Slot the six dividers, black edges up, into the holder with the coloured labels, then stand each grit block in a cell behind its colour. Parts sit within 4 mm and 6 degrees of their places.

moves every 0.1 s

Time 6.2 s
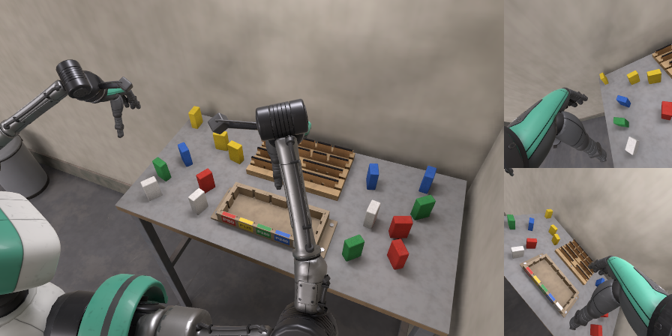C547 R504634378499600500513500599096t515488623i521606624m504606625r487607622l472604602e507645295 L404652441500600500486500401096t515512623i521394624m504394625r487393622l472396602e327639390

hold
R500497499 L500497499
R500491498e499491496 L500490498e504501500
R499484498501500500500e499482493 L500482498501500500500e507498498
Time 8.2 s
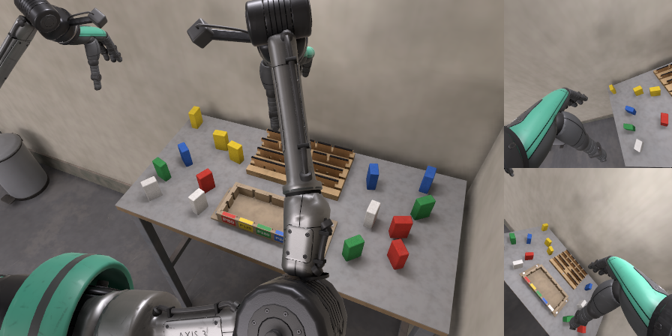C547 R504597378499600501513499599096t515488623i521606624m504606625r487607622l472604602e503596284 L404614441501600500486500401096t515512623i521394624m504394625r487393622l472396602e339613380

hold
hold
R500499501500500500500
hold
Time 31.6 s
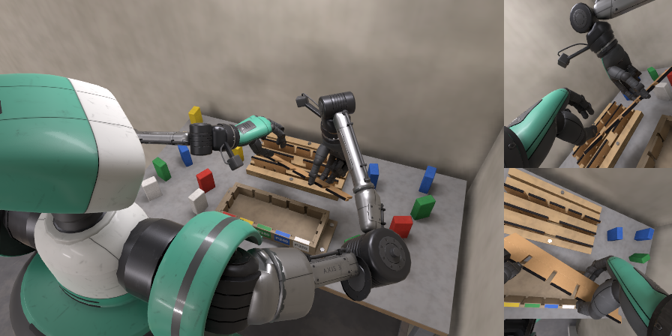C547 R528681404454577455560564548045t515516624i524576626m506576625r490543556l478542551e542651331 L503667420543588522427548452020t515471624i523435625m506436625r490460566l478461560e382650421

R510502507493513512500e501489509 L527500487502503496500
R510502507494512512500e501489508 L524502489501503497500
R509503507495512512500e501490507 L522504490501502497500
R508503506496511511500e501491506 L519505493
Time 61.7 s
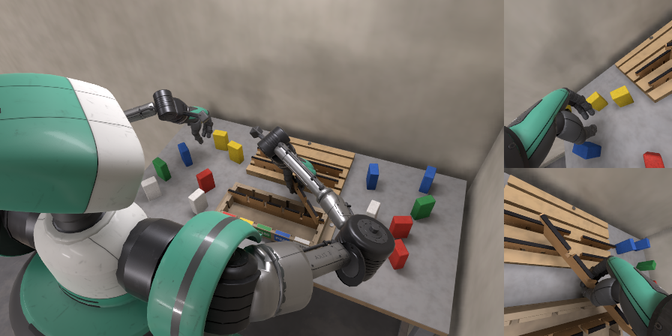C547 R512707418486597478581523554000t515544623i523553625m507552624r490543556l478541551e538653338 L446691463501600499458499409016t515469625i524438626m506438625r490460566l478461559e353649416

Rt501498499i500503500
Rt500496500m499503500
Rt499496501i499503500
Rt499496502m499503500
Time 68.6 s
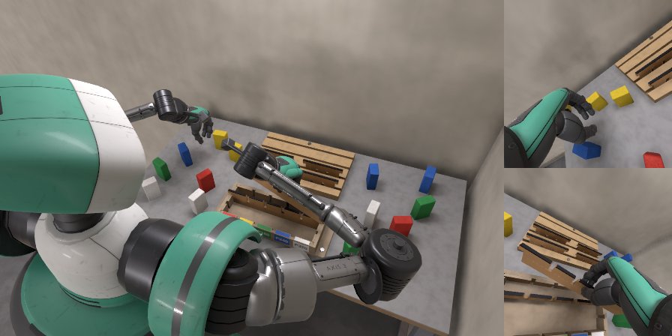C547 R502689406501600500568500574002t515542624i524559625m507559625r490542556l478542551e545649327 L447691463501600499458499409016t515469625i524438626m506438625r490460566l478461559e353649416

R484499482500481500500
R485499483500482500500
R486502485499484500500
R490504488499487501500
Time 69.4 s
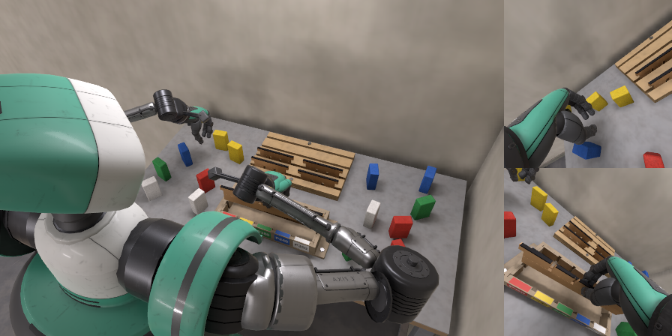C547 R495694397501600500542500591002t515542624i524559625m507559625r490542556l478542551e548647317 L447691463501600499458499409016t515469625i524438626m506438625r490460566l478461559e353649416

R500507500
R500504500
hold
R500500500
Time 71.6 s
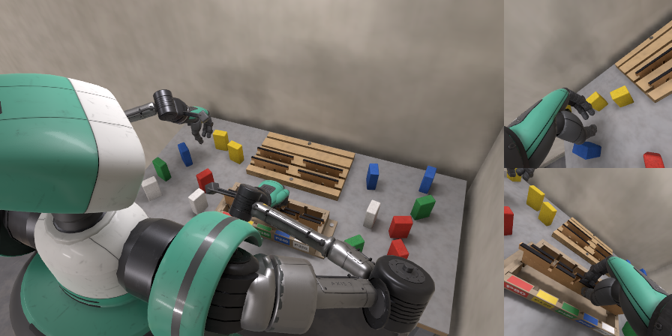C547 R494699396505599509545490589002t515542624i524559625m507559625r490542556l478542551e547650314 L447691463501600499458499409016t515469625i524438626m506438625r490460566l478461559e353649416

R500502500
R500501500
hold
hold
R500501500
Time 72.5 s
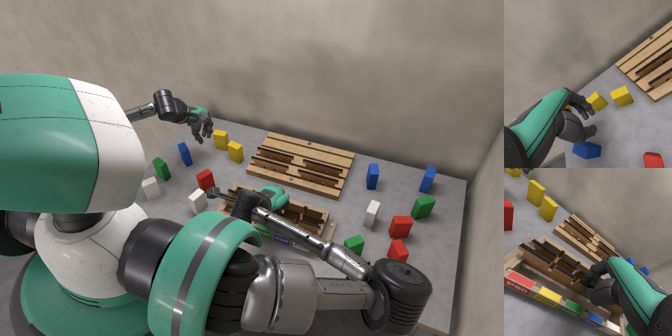C547 R494703396505600509545490589002t515542624i524559625m507559625r490542556l478542551e546652314 L447691463501600499458499409016t515469625i524438626m506438625r490460566l478461559e353649416

R500512500
R500506500
hold
hold
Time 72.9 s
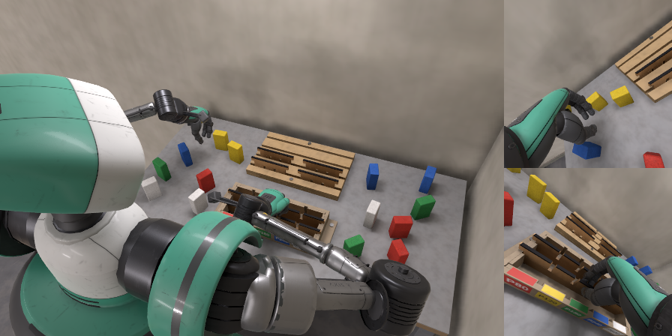C547 R494707396505599509545490589002t515542624i524559625m507559625r490542556l478542551e546652314 L446691463501600499458499409016t515469625i524438626m506438625r490460566l478461559e353649416

Rt501508498i499495499m499495498 L508499498t500501500i500499500m500499500
Rt500503499i500498499m500498499 L517497495
R500499500t500499500i500501500m500501500 L534496490
R500497500i500502500m500502500 L547496486
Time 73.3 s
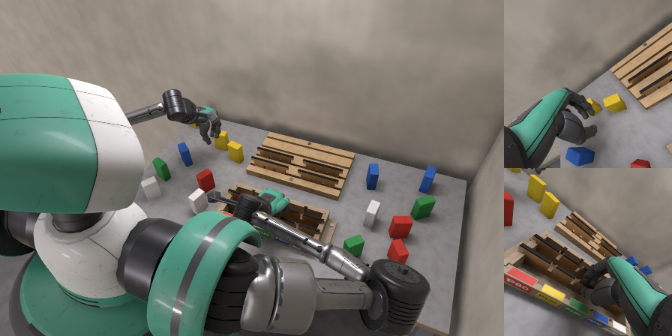C547 R494707396505600509545490589004t515541624i524559626m507560625r490542556l478542551e546652314 L456690460501600499458499409018t515470625i524437626m506437625r490460566l478461559e359650417

R500492500t500498500i500502500m500502500 L558500482e552506509
R501484500t500498500i500503500m500503500 L562506481e556505506
R504471501t500493500i500505500m500505500r500499501l500499501 L560516482e555508500
R508462503t500491500r500497503l500500503 L553524483e549510495
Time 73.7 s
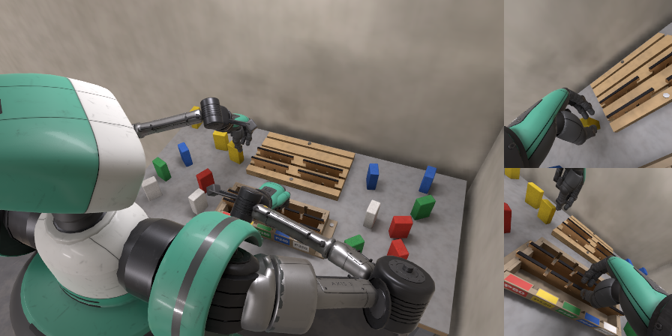C547 R495699396505599509545490589012t515537624i524564626m506564625r490542556l478541552e547650314 L480694452500600498458499409018t515470625i524437626m506437625r490460566l478461559e381653419

R520465509499499501500i500501500m500501500r500499506l500499504 L538523488500499499500
R532475515498499501500m500498500r500499505 L524516493
R545486521498499501500t500498500m500498500l501498505 L510508497
R552494524498499501500r500500502
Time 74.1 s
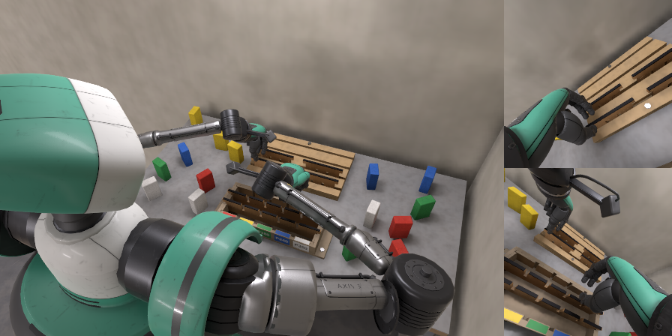C547 R510690403504600506544493589018t515531624i524564626m506564625r490540562l478540557e550642310 L489700449501600498458499409018t515470625i524437626m506437625r490460566l478461559e392656417

R557499525498499501500r500500502
R557499526498499501500r500500502l500500502
R558501526498499501500r500500502 L500500500
R557501525498499501500r500500502e501494506
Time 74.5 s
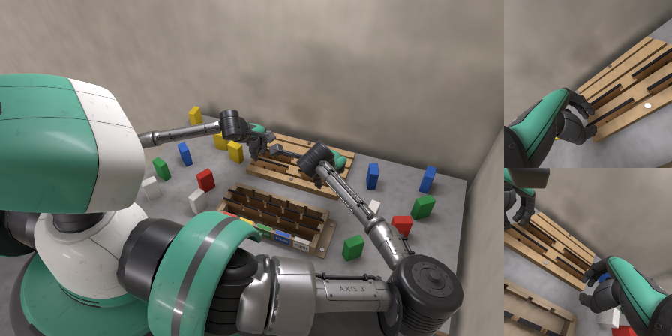C547 R533690413502600503543497590018t515531624i524564626m506564625r490540565l478539559e551638308 L489700449501600498458499409018t515470625i524437626m506437625r490460566l478461559e392656417

R552503523498499501500e500497510
R545504520498499501500e499499512
R531504514
R518502508500499500500
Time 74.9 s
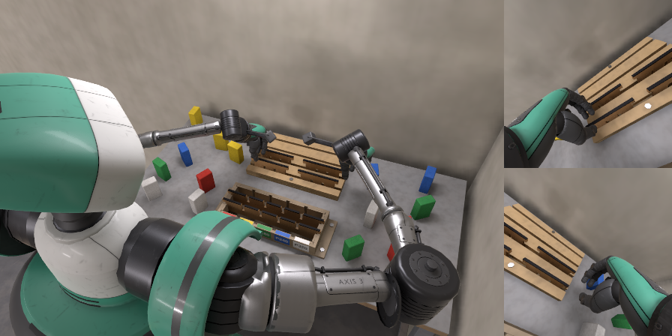C547 R550692420500600500542500591018t515531624i524564626m506564625r490540566l478539560e551638312 L489700449501600498458499409018t515470625i524437626m506437625r490460566l478461559e392655417

R507501504
R502500501
R500500500
hold
Lt500498500i500501500
L500502500t501494498i499503499m500502499r500500499
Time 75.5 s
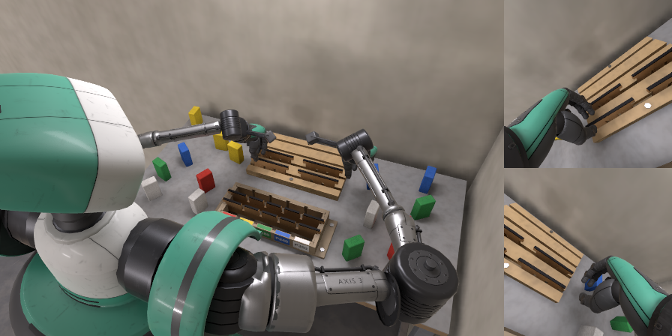C547 R551692421500600500541500591018t515531624i524564626m506564625r490540566l478539560e551638313 L489700449501600498458499409018t515470625i524437626m506437625r490460566l478461559e392656417

L500505500500501500500t500498500i500502500m500502500r500499500
L500509500i500501500
L500510500r500500501
L500509500
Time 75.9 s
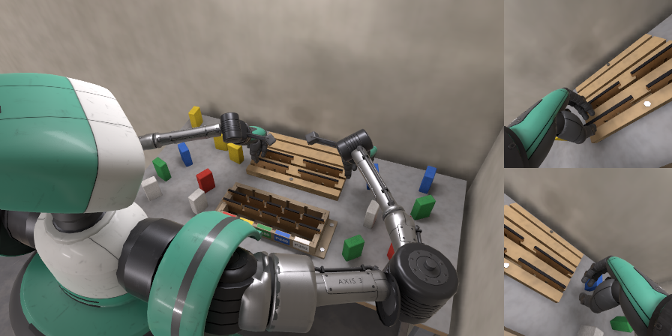C547 R551692421500600500541500591018t515531624i524564626m506564625r490540566l478539560e551638313 L489703449501600498458499409014t515468625i524439626m506439625r490460566l478461559e392657416

L499507500
hold
hold
hold
L500500500t500496500i500503500m500503500
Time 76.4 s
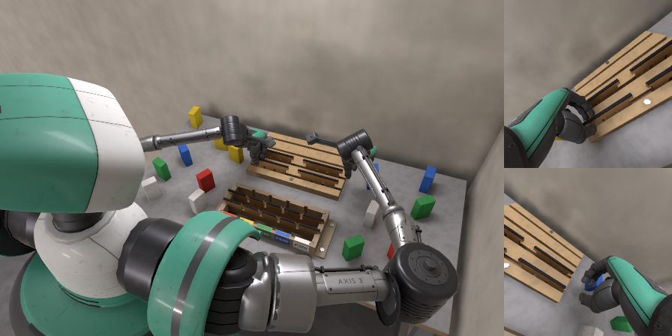C547 R551692421500600500541500591018t515531624i524564626m506564625r490540566l478539560e551638313 L489705449501600498458499409014t515468625i524439626m506439625r490460566l478461559e392657416

L500501500t500494500i500506500m500505500
Lt500494500m500505500
Lt500494500i500506500m500505500
Li500506500m500505500
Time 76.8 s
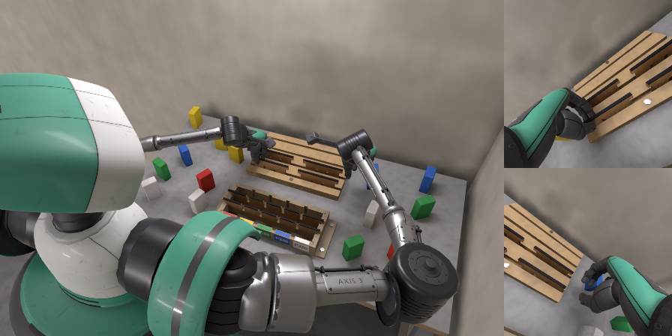C547 R551692421500600500541500591018t515531624i524564626m506564625r490540566l478539560e551638313 L489705449501600498458499409004t515463625i524444626m506443625r490460566l478461559e392657416

Lt500497499i499502499m500501499
Lt501491497i498503498m500502498r500500499
Lt502485494i498505497m500504497r500500497l501500497
Lt502484494i498507497m499506497
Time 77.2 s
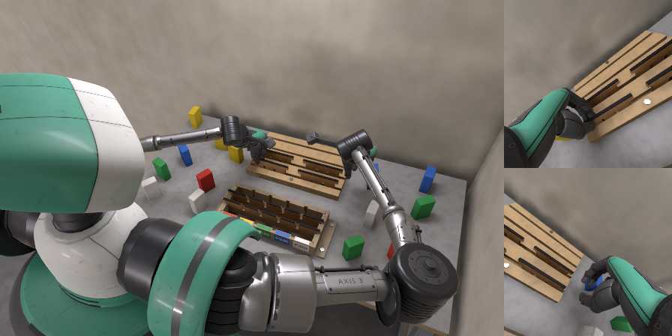C547 R551692421500600500541500591018t515531624i524564626m506564625r490540566l478539560e551638313 L489705449501600498458499409002t515461625i524444626m506444625r490460565l478461559e392657416

L500498500i499508497m499507497r500500497
L500492499i498509497m499508497r500500497l501500498
L500482499500501500500r500500497l500500498
L501468496500505500500m500507497r500500497l500500498
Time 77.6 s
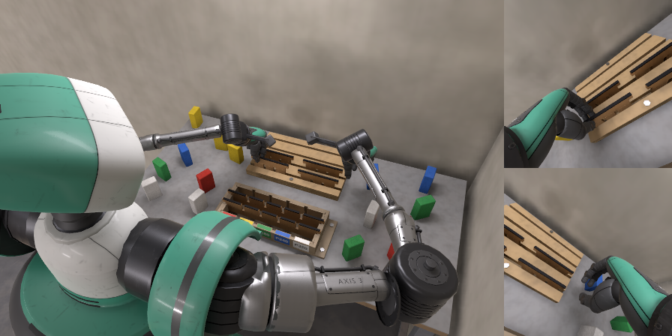C547 R551692421500600500541500591018t515531624i524564626m506564625r490540566l478539560e551638313 L489702449501600498457499410001t515461624i523445626m506445625r490460562l479460555e392657416

L502459491500510500500r500500497l500500498
L504463484500519500500e491486509
L504475478501527500500i499508497r500499497l500499498e486489508
L505488473501532500500
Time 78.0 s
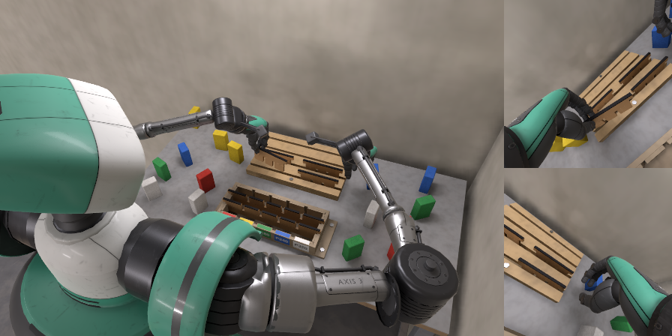C547 R551692421500600500541500591018t515531624i524564626m506564625r490540566l478539560e551638313 L490688443501600499436500423001t515461624i523445626m506445625r490460559l479460553e388652419

L505495471500534499500
L505499471500535499500r499499499l500499499
L505500471500535498500
L505501471500534498500
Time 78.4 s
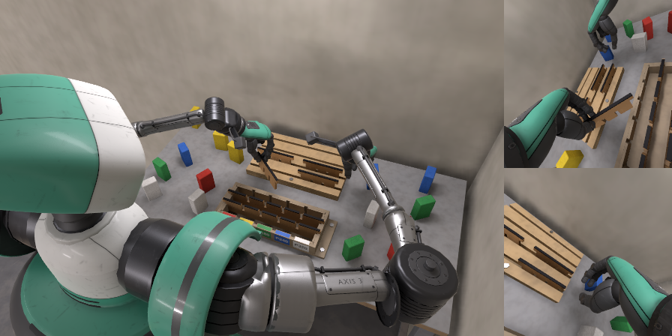C547 R551692421500600500541500591018t515531624i524564626m506564625r490540566l478539560e551638313 L492687433501600500410501456001t515461624i524445626m506445625r490459557l478459552e384651420

L506500471500534499500r500499499l500499499
L506501471500535499500
L506502472499535499500
L505504474499532499500
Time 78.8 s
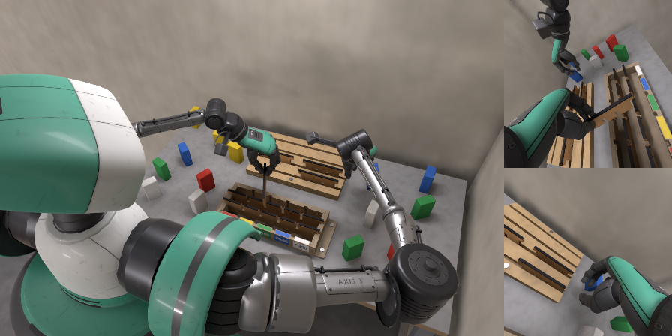C547 R551692421500600500541500591018t515531624i524564626m506564625r490540566l478539560e551638313 L494687420503600500400503504001t515461624i524445626m506445625r490458556l478458551e385652420

L504504476499529499500
L503504482499522499500
L502502489499514499500e507499499
L501501495
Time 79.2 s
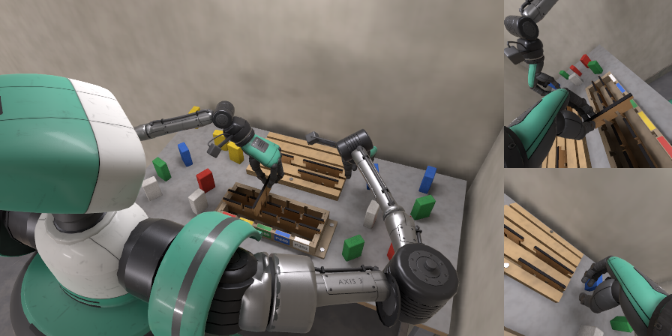C547 R551692421500600500541500591018t515531624i524564626m506564625r490540566l478539560e551638313 L495689411504600497409504541001t515461624i524445626m506445625r490458556l478458551e390652419

L500500499500502500500
hold
hold
R496501501 L499504500499499500500
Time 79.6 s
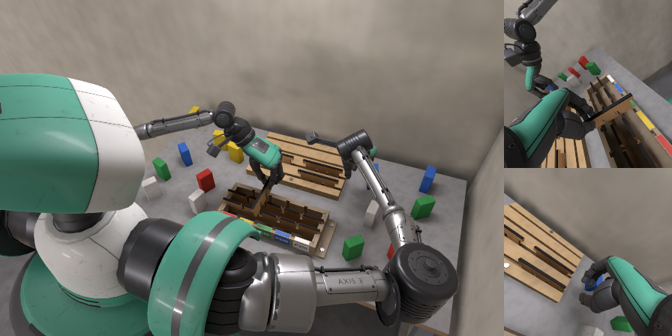C547 R551692421500600500541500591018t515531624i524564626m506564625r490540566l478539560e551638313 L495689411503600497410504543001t515461624i524445626m506445625r490458556l478458551e390652419

R492504504 L499509501498498500500
R484510507 L498511501
R478516510 L499510501
R477519510 L500511500
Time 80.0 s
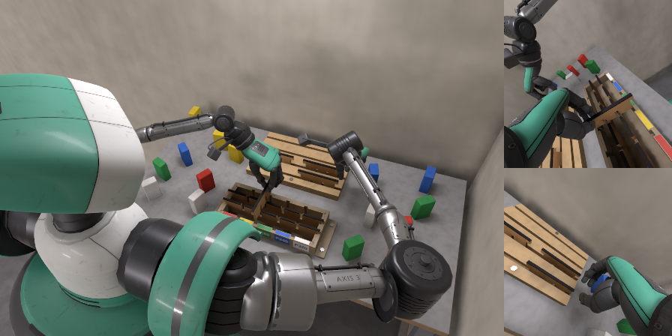C547 R547695423500600500541500591018t515531624i524564626m506564625r490540566l478539560e550640316 L495692411503600495409505541001t515461624i524445626m506445625r490458556l478458551e389654418

R481520508500501500500 L500512500
R488519505 L500513500
R494518503 L500514500
R498513501 L500516499
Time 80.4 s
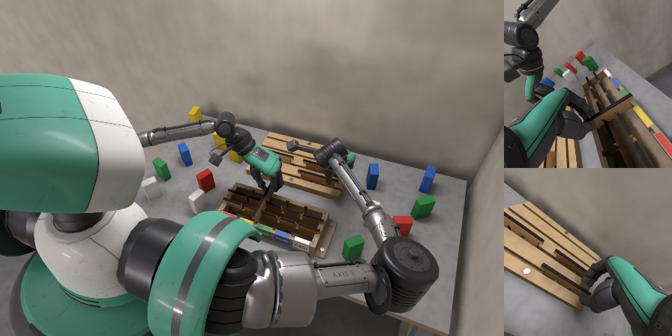C547 R540704426500600500542500591018t515531624i524564626m506564625r490540566l478539560e548645320 L495698411503600495409505541001t515461624i524445626m506445625r490458556l478458551e389656417

R500508500 L500518499
L499515500
R500501499 L499511500
hold
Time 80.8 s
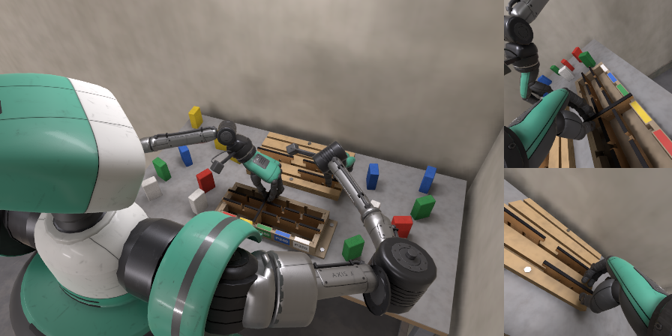C547 R540706426500600500542500591018t515530624i524564626m506564625r490540566l478539560e548645320 L495705411504600495409505541001t515461624i524445626m506445625r490458556l478458551e389659416

hold
hold
Rt500503500i500497500m500497500 Lt501489497i498506498m500505498r500499500
R500500500t500505500i500494500m500495500 L500500500t500496499i499502499m500502499
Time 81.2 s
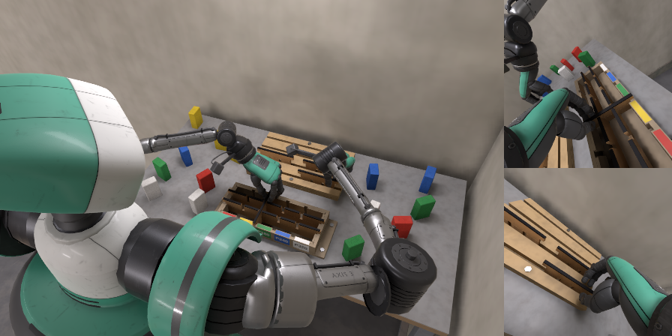C547 R539706426500600500542500591018t515531624i524564626m506564625r490540566l478539560e548645320 L495705411504600495409505541001t515461624i524445626m506445625r490458556l478458551e389659415

Rm500495500 L500499500t500501500i500499500m500499500r500501500
Rt500505500i500494500m500495500 Li501498500m500498500r500501500
R500500500t500505500i500494500m500495500 Lt500501500i500498500m500498500
Ri500494500m500495500 L500499500t500502500i500497500m500498500
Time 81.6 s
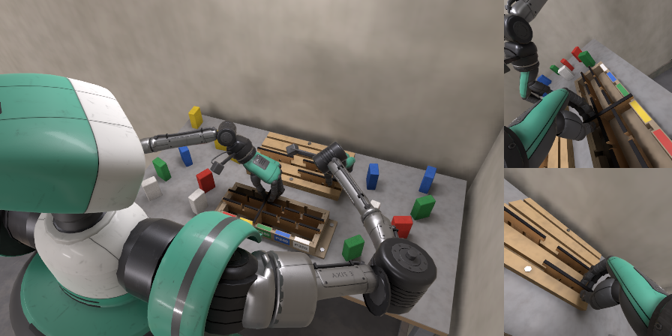C547 R540706426500600500542500591005t515537625i524556626m506557625r490540566l478539560e548646320 L495705411504600495409505541005t515463625i524443626m507443625r490458556l478458551e389659416

Rt500501500i500497500m500495500 Lt500506500i500494500m500494500r500500501l500501501
Rt501504499i499497499m500499499 Lt500507500i500494500m500494500r500501504l501503503
Rt501510497i498495498m500497498r500500499l501500499 Ll501503504
Rt502516494i498493497m499496497r500500497l501500497 L500498500t500502500r500501507l501501505
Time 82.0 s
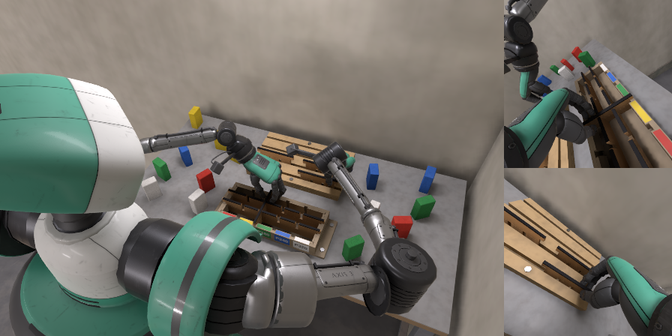C547 R540706426500600500542500591003t515537625i524554626m507555625r490540565l478539560e548646320 L495705411504600495409505541017t514470625i524437626m507437625r490459559l478460553e389659416

Rt502516494i498492497m499494497 L500491500l500500503
R500499500i498491497m499493497r500500497 L500482501500499500500r500500504l500500502
R500492500r500500497l501500498 L499470505500495500500r500500502l500500502
R499482500500499500500l501500498 L497463512500490500500r500500502
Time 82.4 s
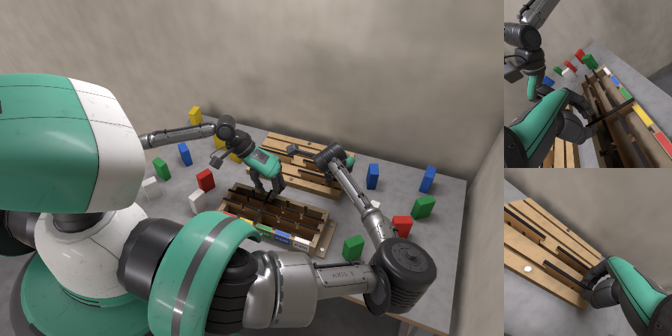C547 R540705426500600500542500591001t515538624i524554626m506555625r491540562l479539556e548645320 L495698412504600495408505539018t515470625i524437626m507437625r490460564l478461557e388656417

R496468498500495500500r500500497l500500498e506485497 L494468523500481500500e487484510
R491459495500489500500t501515495r500500497l500500498 L491480531500473501500l500500502
R485463492500481500500 L489492537501468501500
R480474489500473500500r499501498l500501498 L489497539501466501500
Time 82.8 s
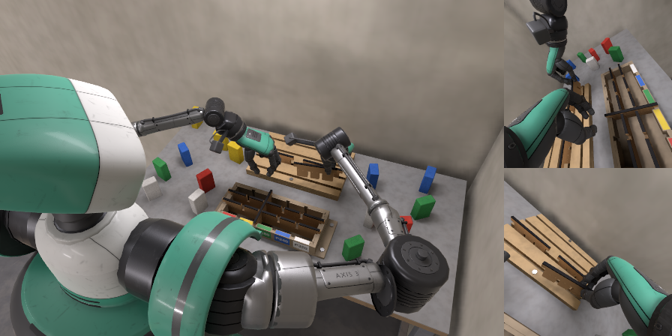C547 R537693425500600500532499595001t515538624i524554626m506554625r491540559l479539554e550639317 L492689422504600497401504511018t515470625i524437626m507437625r490460566l478461559e383651420

R477487486501468500500 L490499540500466501500l501500500
R476495485501466500500 L490500540500466501500
R475500486501465501500r500501499l500501498 L489500540500465502500
R474501486501465501500 L489501540500465502500
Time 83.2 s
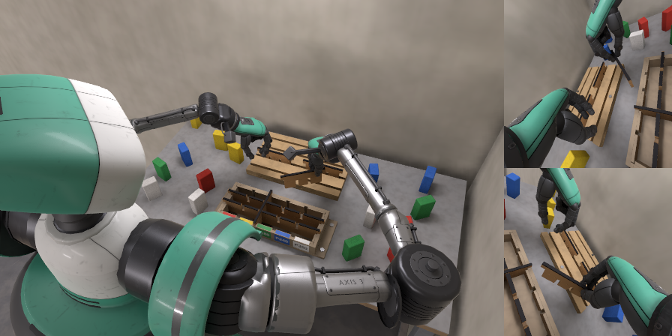C547 R528688419501600502488498599001t514538624i524554626m506555625r490540557l479541553e552637312 L489689438504600499407503464018t515470625i524437626m507437625r490460566l479461559e380651420

R474500486501465501500 L489501541500465501500
R475500485500465501500r500502499 L490503540500466501500
R475502486500465501500 L491504537500467501500e515496501
R475503486500465501500 L492505533500471502500
